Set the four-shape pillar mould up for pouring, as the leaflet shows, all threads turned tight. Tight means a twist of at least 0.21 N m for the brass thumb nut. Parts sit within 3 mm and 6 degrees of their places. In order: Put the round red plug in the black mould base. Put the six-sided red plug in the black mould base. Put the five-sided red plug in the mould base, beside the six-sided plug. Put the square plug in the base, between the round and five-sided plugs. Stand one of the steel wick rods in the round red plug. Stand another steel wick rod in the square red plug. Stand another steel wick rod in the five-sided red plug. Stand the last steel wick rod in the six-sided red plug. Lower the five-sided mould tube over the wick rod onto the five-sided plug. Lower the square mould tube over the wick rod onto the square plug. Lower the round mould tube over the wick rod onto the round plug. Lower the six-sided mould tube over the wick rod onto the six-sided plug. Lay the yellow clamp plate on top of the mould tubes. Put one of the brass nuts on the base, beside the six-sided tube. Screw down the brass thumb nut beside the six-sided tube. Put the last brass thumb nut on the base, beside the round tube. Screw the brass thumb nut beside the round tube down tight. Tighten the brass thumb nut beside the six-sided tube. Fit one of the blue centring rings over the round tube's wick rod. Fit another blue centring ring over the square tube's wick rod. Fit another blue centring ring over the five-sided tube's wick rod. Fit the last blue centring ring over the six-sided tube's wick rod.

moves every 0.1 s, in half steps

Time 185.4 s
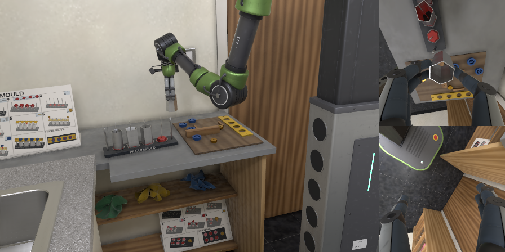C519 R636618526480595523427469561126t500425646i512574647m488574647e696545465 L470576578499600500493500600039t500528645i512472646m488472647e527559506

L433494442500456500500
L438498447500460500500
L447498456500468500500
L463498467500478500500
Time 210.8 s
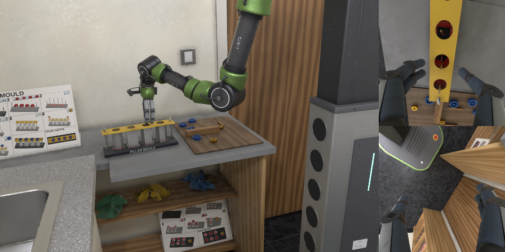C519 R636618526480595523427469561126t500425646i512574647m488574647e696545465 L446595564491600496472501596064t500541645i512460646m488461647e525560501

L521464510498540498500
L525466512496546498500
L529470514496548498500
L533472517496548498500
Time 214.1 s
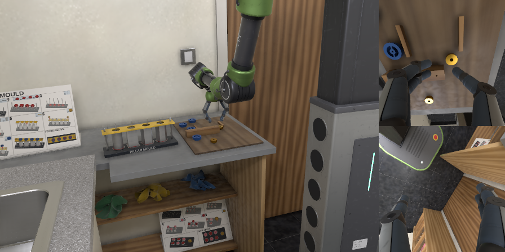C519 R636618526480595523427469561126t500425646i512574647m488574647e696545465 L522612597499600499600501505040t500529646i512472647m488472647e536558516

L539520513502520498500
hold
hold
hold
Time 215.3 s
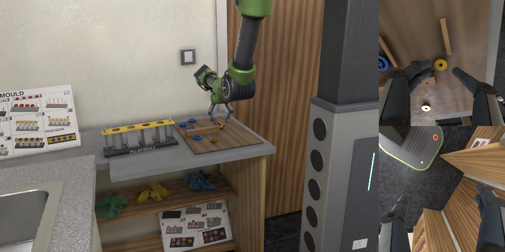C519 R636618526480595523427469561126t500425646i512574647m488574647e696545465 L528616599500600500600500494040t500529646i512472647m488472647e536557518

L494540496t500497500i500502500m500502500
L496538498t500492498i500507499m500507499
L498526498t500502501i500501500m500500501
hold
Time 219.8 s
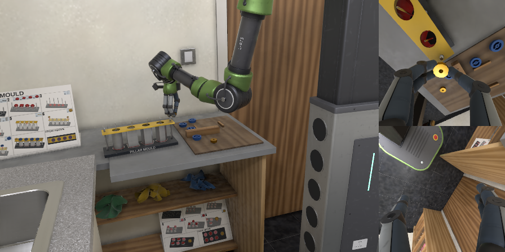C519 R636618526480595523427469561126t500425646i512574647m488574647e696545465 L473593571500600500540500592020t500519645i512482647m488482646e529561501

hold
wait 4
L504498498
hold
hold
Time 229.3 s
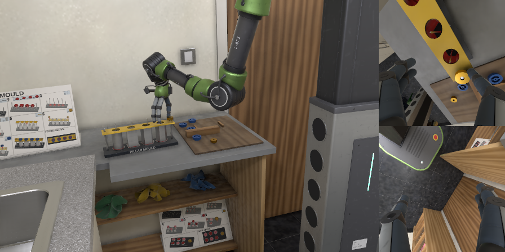C519 R636618526480595523427469561126t500425646i512574647m488574647e696545465 L464596564493598483535518592101t500560645i512442647m488442647e525559504

L553498470
L532498452
L511500445
L484500449
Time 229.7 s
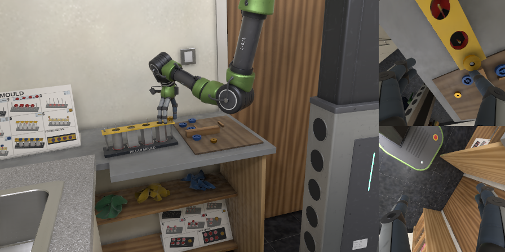C519 R636618526479595523427469561126t500425646i512574647m488574647e696545465 L469596558493598483536518592104t500563645i512442647m488442647e531561499

L465500461t500497501
L449500482t500495501
L444498503t500494501
L443498529t500495501
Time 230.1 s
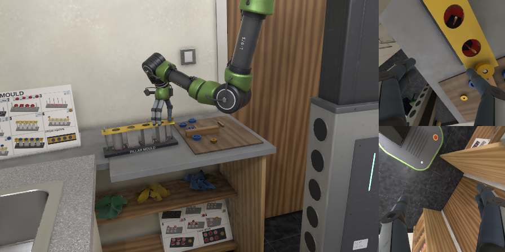C519 R637618526479595523427469561126t500425646i512574647m488574647e696545465 L464596553494598483538518591098t500557646i512442647m488442647e528561499

L462500547
L490502553t500501500
L516500551t500504499
L539498535
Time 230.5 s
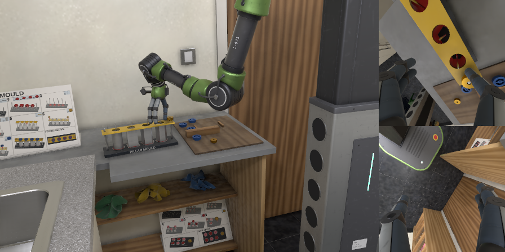C519 R636618526480595523427469561126t500425646i512574647m488574647e696545465 L459596561494598483536518592096t500555646i512442647m488442647e523559503

L552496522t500505499
L546496508t500505499
hold
hold
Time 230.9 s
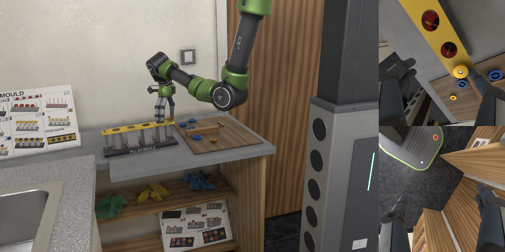C519 R636618526480595523427469561126t500425646i512574647m488574647e696545465 L466596564493598483536518592102t500561645i512442647m488442647e527560503

Lt500499500
hold
hold
hold
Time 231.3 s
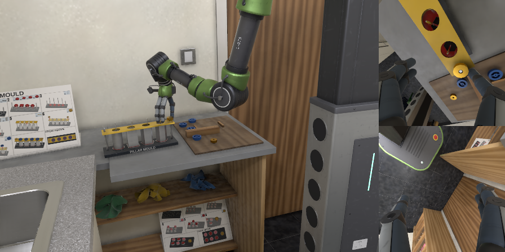C519 R636618526480595523427469561126t500425646i512574647m488574647e696545465 L466596564493598483536518592101t500560645i512442647m488442647e527560503

L513498485t500499501
L525498470
L522500454
L509500445
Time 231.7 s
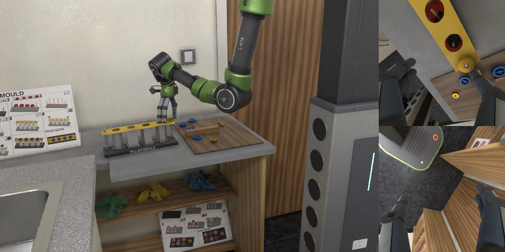C519 R636618526480595523427469561126t500425646i512574647m488574647e696545465 L469596561493598483536518592103t500562645i512442647m488442647e530561500

L484500447t500496501
L465498459t500495500
L449500480
L442498503t500495500
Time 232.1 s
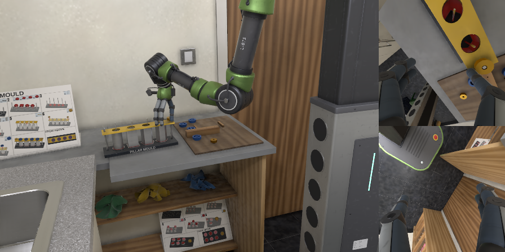C519 R636618526479595523427469561126t500425646i512574647m488574647e696545465 L465596553494598483537518591098t500557646i512442647m488442647e530561498

L448498528t500498500
L466500545t500501500
L494500552t500502500
L518498550t500504500
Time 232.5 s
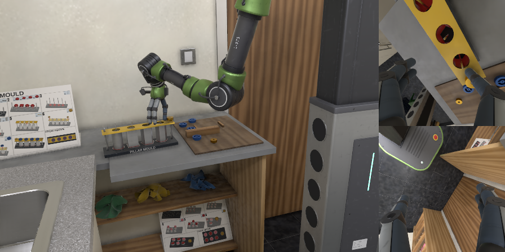C519 R636618526480595523427469561126t500425646i512574647m488574647e696545465 L459596560494598483536518592096t500555646i512442647m488442647e524559503

L539498533
L553498518t500506500
L557498493t500505499
L552498472
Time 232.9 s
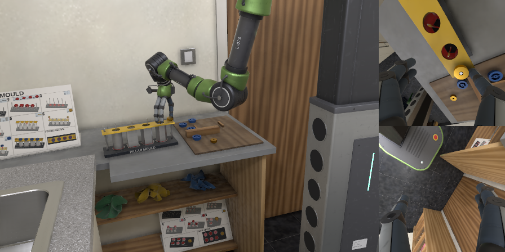C519 R636618526480595523427469561126t500425646i512574647m488574647e696545465 L466596563493598483536518592103t500562645i512442647m488442647e527560503

L532498452
L511498445t500498500
L484500449
L463500461t500496501
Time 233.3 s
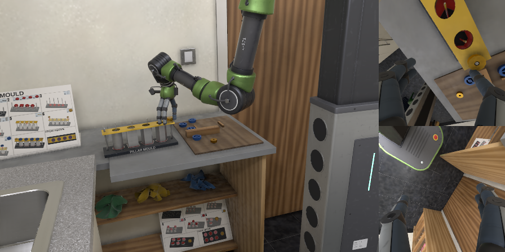C519 R636618526479595523427469561126t500425646i512574647m488574647e696545465 L468596555493598483536518591104t500563645i512442647m488442647e531562498

L449500482t500495501
L442498503t500494501
L443500529
L462500547
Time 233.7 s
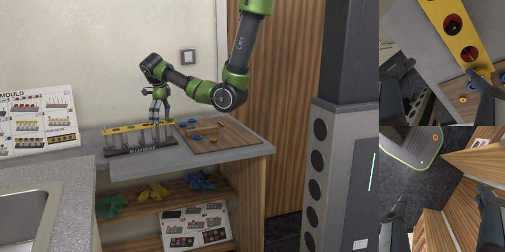C519 R636618526479595523427469561126t500425646i512574647m488574647e696545465 L460596555494598483537518591097t500556646i512442647m488442647e526560500

L492500553t500502500
L518498550t500503500
L541496534
L553496516t500504499
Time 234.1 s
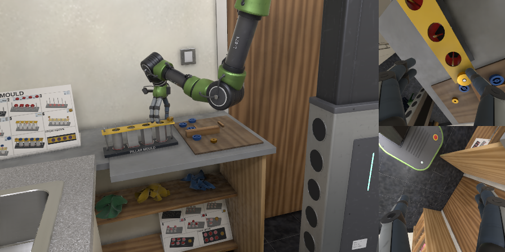C519 R636618526480595523427469561126t500425646i512574647m488574647e696545465 L461596563493598483536518592097t500556646i512442647m488442647e524559504

L557498493t500504499
L550498474
L535500471
hold
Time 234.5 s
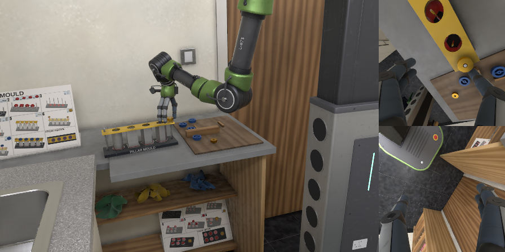C519 R636618526479595523427469561126t500425646i512574647m488574647e696545465 L469596561493598483536518592103t500562645i512442647m488442647e530561500

Lt500498501
Lt500497501
hold
hold
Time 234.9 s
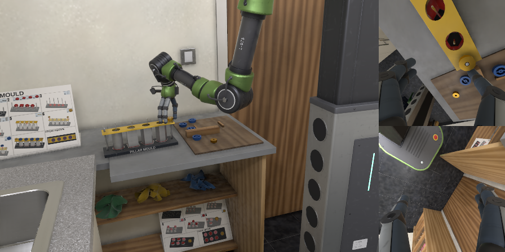C519 R636618526480595523427469561126t500425646i512574647m488574647e696545465 L470596560493598483536518592101t500560646i512442647m488442647e530561500

L498498480t500498500
L493498461t500498500
L480498454
L463498461t500497500
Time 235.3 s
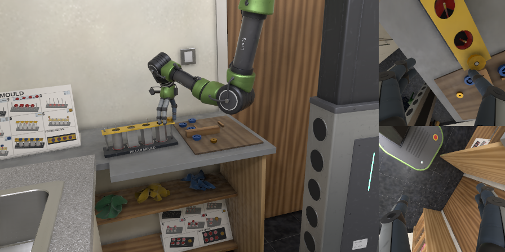C519 R636618526479595523427469561126t500425646i512574647m488574647e696545465 L468596555494598483536518591102t500561645i512442647m488442647e531562498

L449498480
L442498503t500496501
L448498528
L466500545
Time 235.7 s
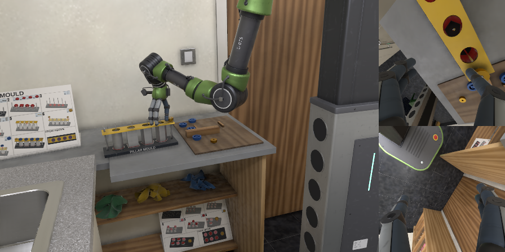C519 R636618526480595523427469561126t500425646i512574647m488574647e696545465 L460596555494598483536518591097t500556646i512442647m488442647e526560500

L494500552t500502500
L516498549
L521498532t500503499
L517498517t500505499
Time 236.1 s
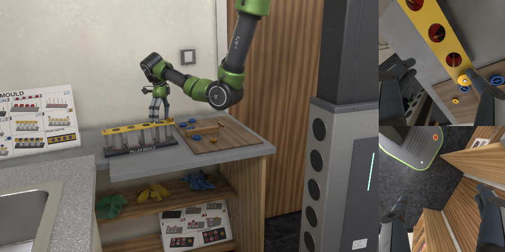C519 R636618526480595523427469561126t500425646i512574647m488574647e696545465 L460596562493598483536518592097t500556646i512442647m488442647e524559504

hold
Lt500504499
hold
hold
L502498498t500499500
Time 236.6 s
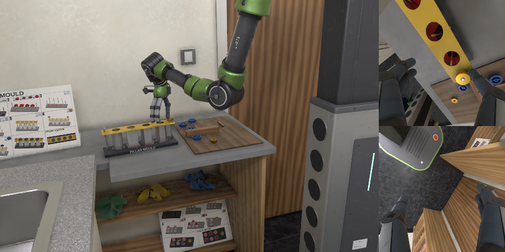C519 R636618526480595523427469561126t500425646i512574647m488574647e696545465 L461596563493598483536518592102t500561645i512442647m488442647e524559504

L504498498
L518498499t500498501
L536498499
L547498488t500498501
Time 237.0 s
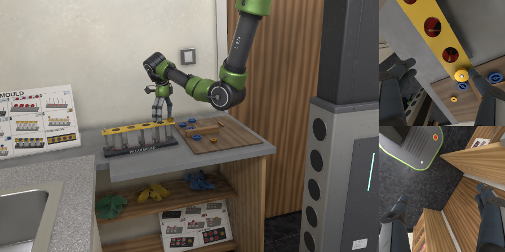C519 R636618526480595523427469561126t500425646i512574647m488574647e696545465 L463596564493598483536518592102t500561645i512442647m488442647e525559504

L546498476
L534498473
Lt500496501
hold
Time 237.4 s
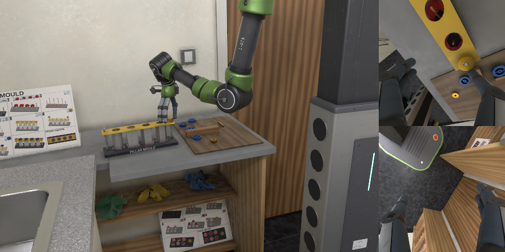C519 R636618526480595523427469561126t500425646i512574647m488574647e696545465 L469596561493598483536518592101t500560646i512442647m488442647e530561500

Lt500497500
hold
hold
hold
L508498501t500499500i500502500m500503500
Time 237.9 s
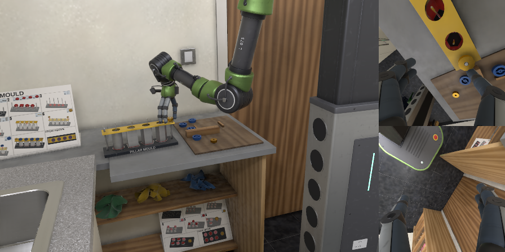C519 R636618526480595523427469561126t500425646i512574647m488574647e696545465 L469596560493598483536518591099t500558646i512442647m488442647e530561500

L512494501t500501500i500511500m500511500
L514480503m500511500
L514472501t500501500i500511500m500511500
L532484497504500498500i500511500m500512500
